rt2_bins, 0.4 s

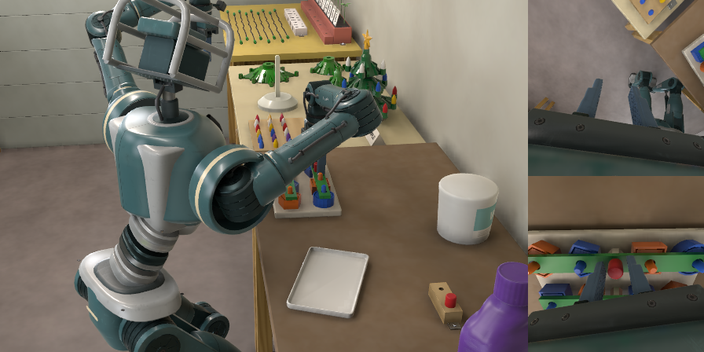R 461 8 64, 0 0 -100, -35 -94 0, 33. L 379 443 283, -1 0 -100, 0 -100 0, 40. Base. Camera -616 -1250 862, 52 73 -45, 81 -59 -1

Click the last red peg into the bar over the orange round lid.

0 127 125 145 126 127 126 179 128 128 128 128 128 128 162 128 128 128
